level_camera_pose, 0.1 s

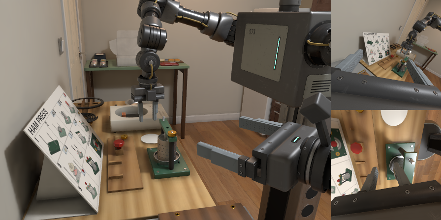R -58 358 904, 0 100 0, 93 0 37, 41. L 105 185 394, -70 7 71, 71 -9 70, 110. Camera 1364, 1 34 94, 100 -2 0
R485589476500600500593500537041 L526546348430507571571491570110

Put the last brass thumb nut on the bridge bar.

R479594485500600500572500570041 L526546349
